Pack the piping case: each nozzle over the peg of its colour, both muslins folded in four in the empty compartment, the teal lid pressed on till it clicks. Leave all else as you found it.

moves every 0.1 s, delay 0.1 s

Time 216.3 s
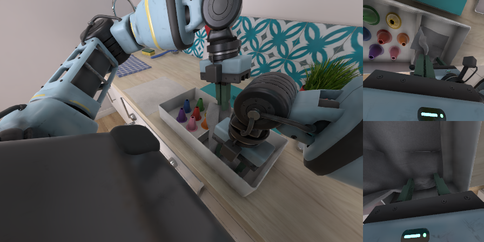C546 R533581288500600500562500422050e584521230 L530554316519595477560470426003e448521348 E549546

R510500508
R510500508
R510500508
R506500505
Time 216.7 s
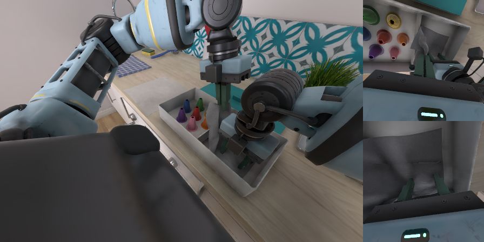C546 R538581291500600500562500422050e584522230 L530554316519595477560470425003e448521348 E549546

R502500502
hold
hold
hold
R503501503
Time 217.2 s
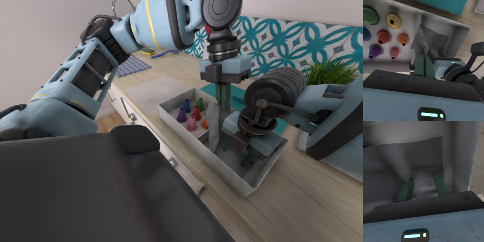C546 R540581293500600500562500422050e584523230 L530554316519595477560470426003e448521348 E549546

R506502505
R508502507
R509501507
R506501505
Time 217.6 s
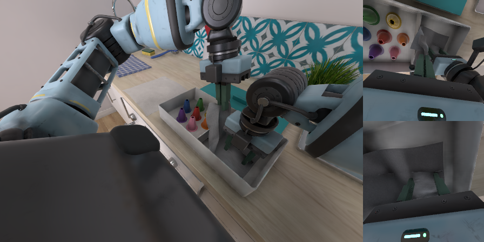C546 R542582295500600500562500422050e584524231 L530554316519595477560470426003e448521348 E549546

hold
R500500500
hold
hold
R500501500
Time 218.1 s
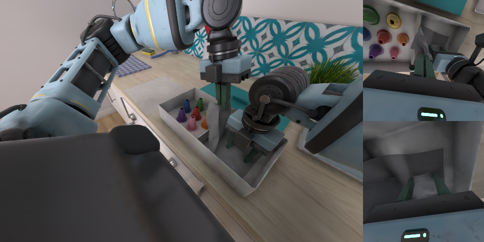C546 R543582296500600500562500422050e584524231 L530554316519595477560470426003e448521348 E549546

R500502501
R503502503
R506501505
R508501506
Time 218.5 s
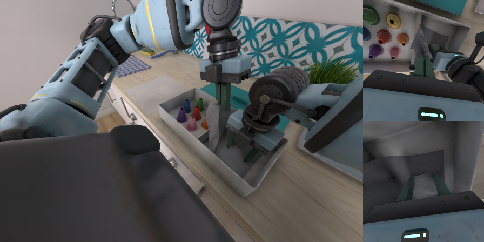C546 R545582297500600500562500422050e584524231 L530554316519595477560470425003e448521348 E549546

R508501506
R505501504
hold
R501501501
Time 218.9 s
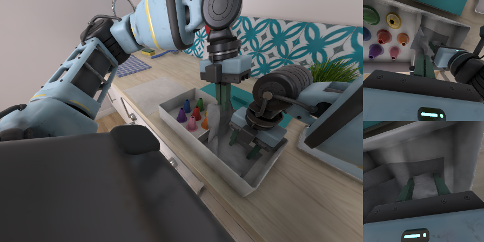C546 R547582299500600500562500422050e584525232 L530554316519595477560470425003e448521348 E549546

hold
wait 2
R503501502
R506501504
R507501506
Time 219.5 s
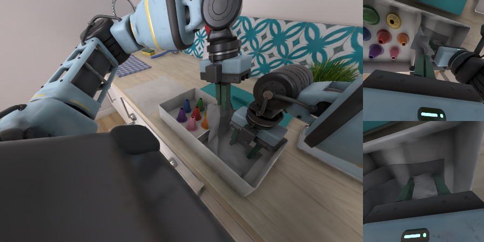C546 R548582299500600500562500422050e584525232 L530554316519595477560470426003e448521348 E549546

R507499506
R505491503
R502480499
R501468496
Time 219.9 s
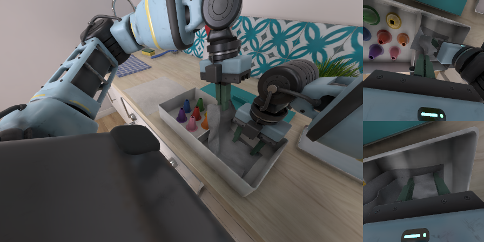C546 R550579301500600500562500422050e583525232 L530554316519595477560470426003e448521348 E549546

R500462493
R502458488e502476489
R505457482499501500500e505475484
R514467469499508500500e516480474
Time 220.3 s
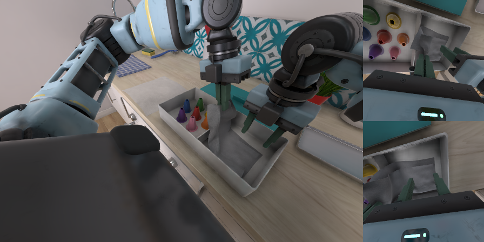C546 R551560295500600500562500421050e584513227 L530553316519595477560470426003e448521348 E549546

R522479457500516500500e527485461
R528488450500520501500e531489453
R530492449500520501500
R529494450499519500500
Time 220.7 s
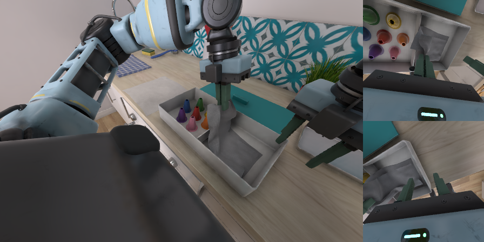C546 R560554278500600500542501409050e593509213 L530553316519595477560470426003e448521348 E549546

R526495453499517500500
R520496463500514500500
R515497474500510500500
R508498487499505500500
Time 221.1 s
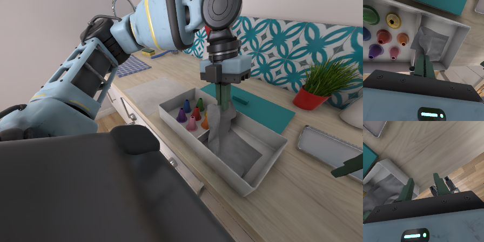C546 R571551259500600501519501402050e603509190 L530554316519595477560470426003e448521348 E549546

hold
hold
hold
hold
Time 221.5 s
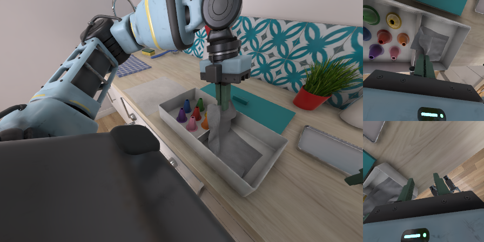C546 R572551258500600500518500402050e604509189 L530554316519595477560470426003e448521348 E549546

L500509495505500504500
L501518490510500509500
L509516481512500510500
L518511473511500509500
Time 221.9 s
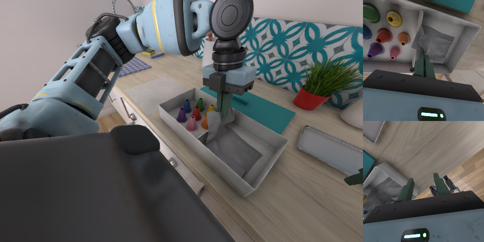C546 R572551258500600500518500402050e604509189 L531558312511598486562482423003e452520347 E549546

L521512472510500507500
L520517475508500505500e542491486
L517522478506500505500e536496487
L515525481506500504500e534501487
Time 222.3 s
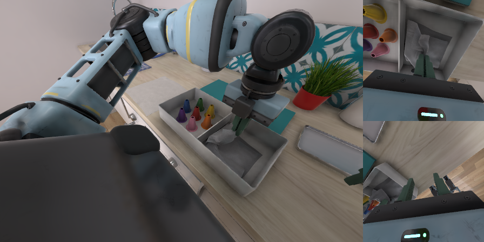C546 R572551258500600500518500402050e604509189 L539565301500600500563500422003e472515342 E549546

R500500500 L513527483507500505500e533502486
L512526484508500506500
L509520488512500510500
L507513492515500512500
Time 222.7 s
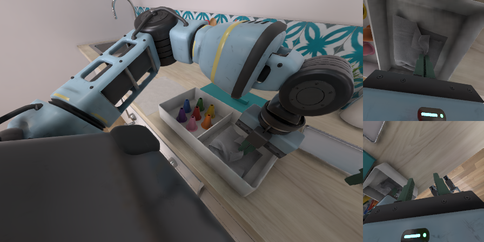C546 R572551258500600500518500402050e604509189 L545576293491599511562515423003e487516336 E549546

L504506496510500508500
hold
hold
hold
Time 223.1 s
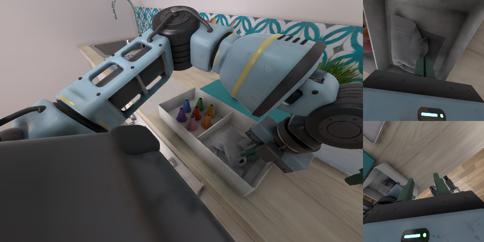C546 R572551258500600500518500402050e604509189 L546578292481596523560529426003e498515328 E549546

hold
hold
hold
L500500500501500500520
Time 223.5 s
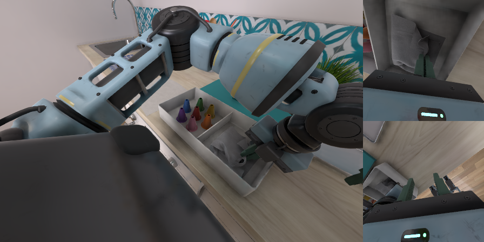C546 R572551258500600500518500402050e604509189 L546578292481596523560529425003e498515328 E549546

hold
hold
hold
hold
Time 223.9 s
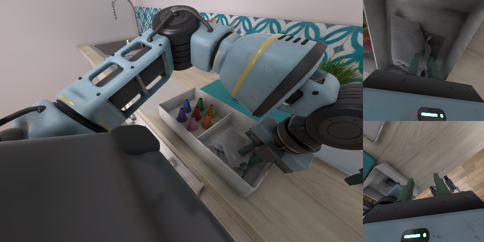C546 R572551258500600500518500402050e604509189 L546578292481595523560530426023e498515328 E549546

hold
hold
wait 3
R506500491e502498489
R514500482 L500499499
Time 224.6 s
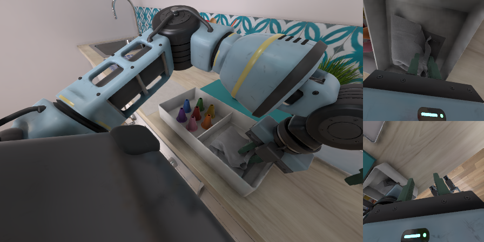C546 R573551256500600500518500402050e604509187 L546579292481595523560530426023e498515328 E549546

R521500472 L503492495
R525500467 L507484492
R523500470 L508475493
R517500478 L506470497498500499500
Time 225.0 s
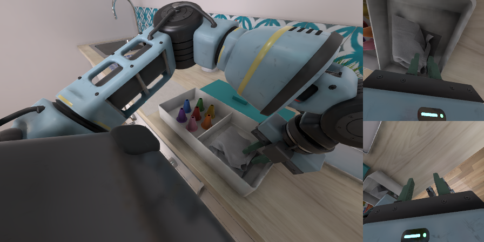C546 R581551245500600500518500402050e607511176 L548574290481595523560530426023e499513326 E549546

R508500489 L507476512492500493500
R502500497 L509487526485500488500
L508494529484500488500e466511528
Re499497499 L507497523487500490500
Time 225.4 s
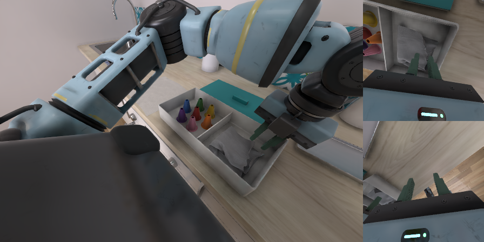C546 R584551240500600500518500402050e608513169 L552565296493599508562511423023e492512331 E549546

L505498512493500494500
hold
hold
hold
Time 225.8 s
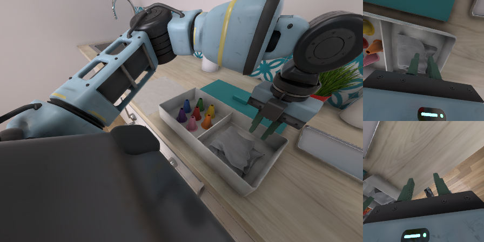C546 R584551241500600500518500402050e607513169 L553564301500600499563499422023e485515337 E549546

hold
R488501505500509501482 L494489500500500500510
R476504510501518503500 L488480500500502500500
R465505514502525504500 L482479500500508500500
R459506517502530504500e494487519 L477483499500515500500
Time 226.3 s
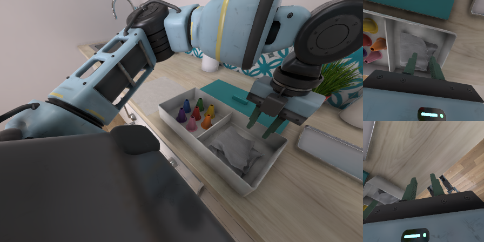C546 R577552244497600501500501400032e607511174 L550559301500600500560499420033e481513338 E549546

R456507518502533505500e491484523 L475490498500523500500
R455508518502533505500 L474497498500529500500
R456507519502533505500 L473501498500532501500
R458507518501532505500 L473502498499532501500
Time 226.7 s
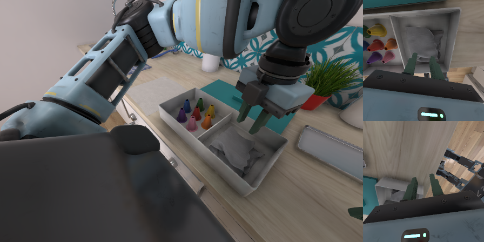C546 R560555251493600506458502409032e604506182 L540555300501600500533500406033e475513340 E549546

R464506516501528504500 L474502498499532500500e481507508
R472504512502522503500 L474502498500532500500e481505507
R485502506501512502500e496498509 L473502497500532500500e482505507
R496501502 L474502497500532500500
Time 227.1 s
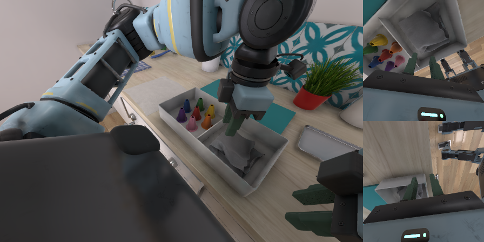C546 R545557258490599511425500434032e599500192 L528556299501600500484500401033e467516344 E549546

R500501500500501501500 L474502498500533501500
L474501498500532501500
L476501498500529500500
L480502498499524500500
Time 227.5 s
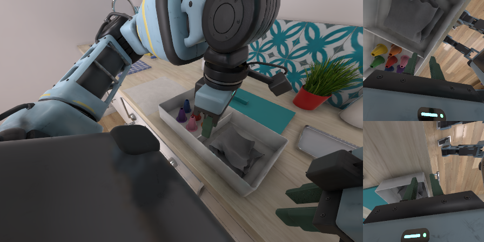C546 R543558258490599512422500437032e599501193 L516557298500600500439500420033e459520347 E549546

L488501499500514501500
hold
hold
hold
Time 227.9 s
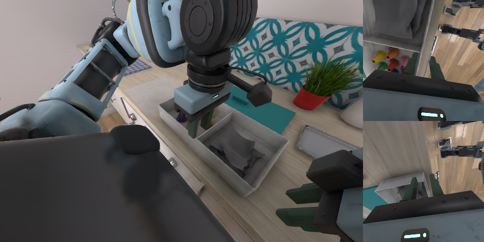C546 R543558258490599512423500437032e599501193 L511557298500600500423500437033e455522348 E549546

hold
B500502500
B500504500
B500507500
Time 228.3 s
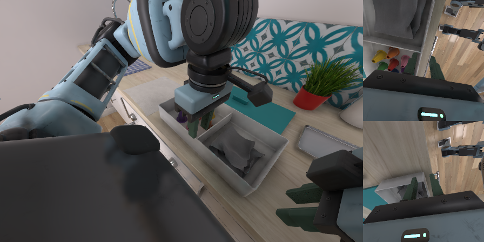C546 R543558258490599512423500437032e598501193 L511557298500600500423500436033e455522348 E549546

B500510500
B500513500
B499515500
B499518500
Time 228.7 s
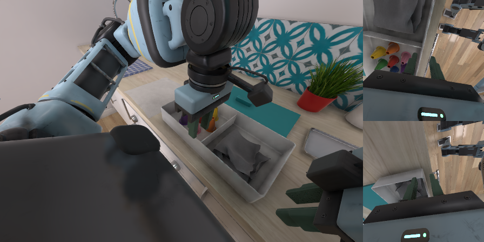C546 R543558258490599512423500437032e599501193 L511557298500600500423500436033e456522347 E549546

B500520500
B500523500
B499525500
B499527500
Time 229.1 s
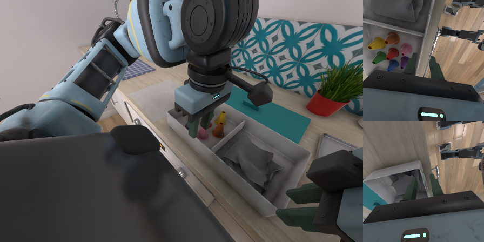C546 R543558258490599512423499437032e598501193 L511557298500600500423500436033e455522348 E549546

B500529500
B500531500
B499533500
B499534500
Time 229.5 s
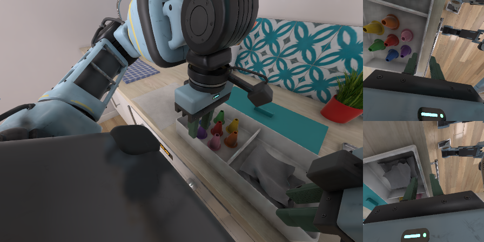C546 R543558258490599512423499437032e598501193 L511557298500600500423500436033e455522348 E549546

B499535500
B499537500
B499538500
B500538500
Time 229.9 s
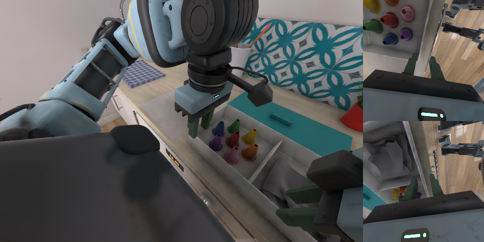C546 R543558258490599512423500437032e600501192 L511557298500600500423500436033e457522346 E549546

B500539500
B499539500
B499539500
B499539500
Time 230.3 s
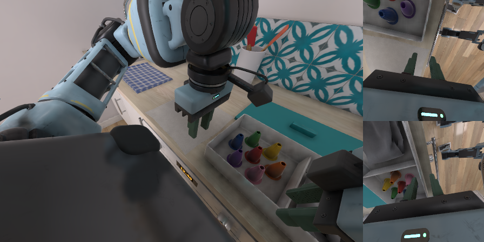C546 R543558258490599512423500437032e599501193 L511557298500600500423500436033e456522348 E549546

B499539500
B499538500
B499538500
B499537500
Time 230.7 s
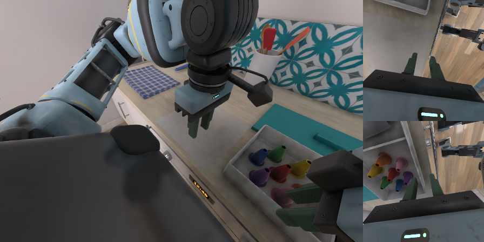C546 R543558258490599512423500437032e600501191 L511557298500600500423500436033e457522346 E549546

B500536499
B500534500
B499532500
B499531500
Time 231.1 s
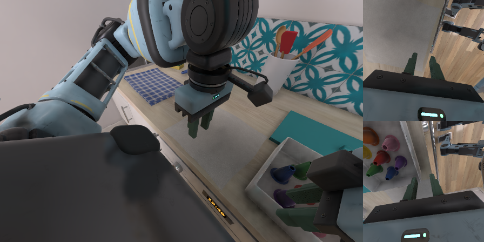C546 R543558258490599512423500437032e600501191 L511557298500600500423500436033e457522346 E549546

B499529500
B500527500
B500525500
R501500500 B500523500
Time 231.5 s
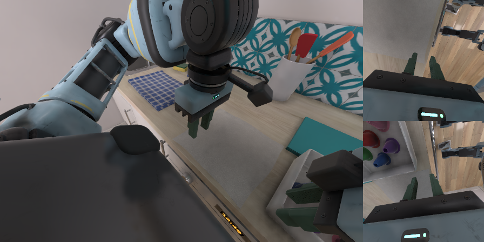C546 R543557258490599512423500437032e600501192 L511557298500600500423500436033e457522346 E549546

B499521500
B499518500
B500515500
B500513500
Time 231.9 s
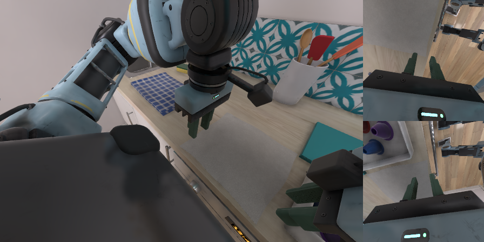C546 R544557258490599512423500437032e599501192 L511557298500600500423500436033e456522347 E549546

B500510500
B500507500
L500500499 B500504500
hold
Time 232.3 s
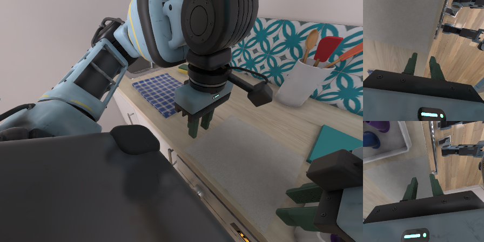C546 R543557258490599512423500437032e599501193 L511557298500600500423500436033e456522347 E549546

hold
hold
hold
hold
E492501
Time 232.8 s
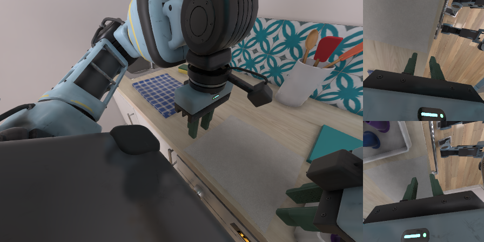C546 R543557258490599512423500437032e599501193 L511557298500600500423500436033e456522348 E549546

E471502
E441505
E408507
E381510
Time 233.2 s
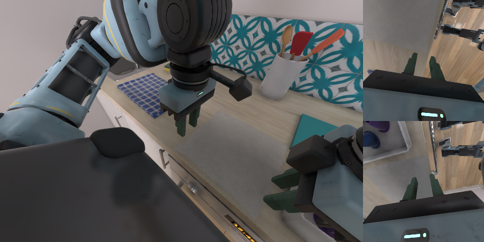C547 R536557267487599510437500422032e604501215 L496557299500600500438500422033e432522336 E537547

E361511
E351512
E352512
E364511
